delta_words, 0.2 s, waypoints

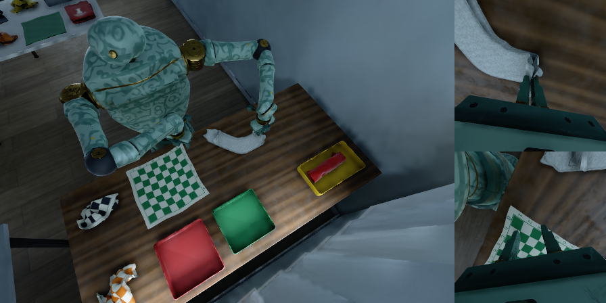R -223 907 455, 0 100 1, 96 0 -27, 44. L 166 936 540, 0 100 -1, 86 1 51, 6. Base. Camera 1005, 0 91 42, 100 0 0

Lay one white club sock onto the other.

R right 0 close 1 L left 2 down 1 near 1 tipaway 1 tipright 3 close 1 B500500500
